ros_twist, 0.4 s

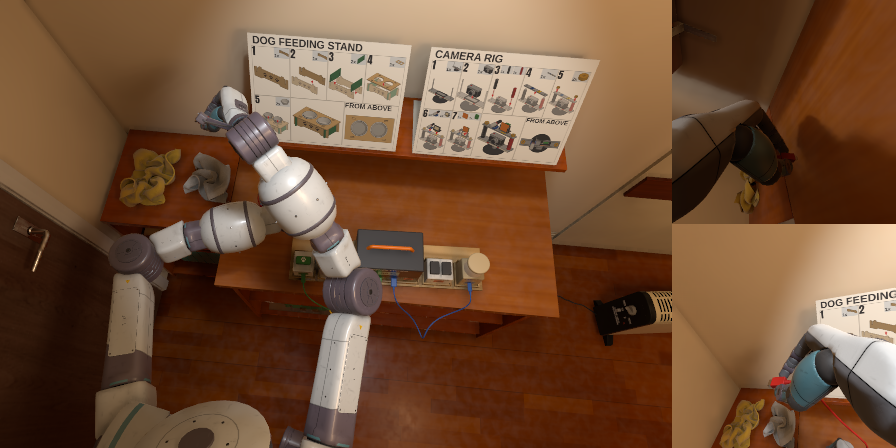R 859 276 1287, -4 70 -72, 100 8 2, 3, tips 21 41 152, 24 73 155, 9 56 79. L 845 202 826, -19 57 -80, -96 -29 2, 0, tips 21 -44 152, 24 -73 154, 9 -55 79. Base. Camera 321 -196 2181, 37 9 -93, 27 -96 1

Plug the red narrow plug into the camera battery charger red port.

right_twist: {linear: {x: 0.000, y: 0.000, z: 0.000}, angular: {x: 0.00, y: 0.00, z: 0.00}}
right_gripper: {position: 0.000}
right_thumb: {thumb_x: 0.000, thumb_y: 0.000, thumb_z: 0.000}
right_index: {index_x: 0.000, index_y: 0.000, index_z: 0.000}
right_middle: {middle_x: 0.000, middle_y: 0.000, middle_z: 0.000}
left_twist: {linear: {x: -0.104, y: -0.008, z: 0.111}, angular: {x: -0.01, y: 0.07, z: -0.65}}
left_gripper: {position: 0.000}
left_thumb: {thumb_x: 0.000, thumb_y: 0.000, thumb_z: 0.000}
left_index: {index_x: 0.000, index_y: 0.000, index_z: 0.000}
left_middle: {middle_x: 0.000, middle_y: 0.000, middle_z: 0.000}
cmd_vel: {linear: {x: 0.000, y: 0.000}, angular: {z: 0.000}}
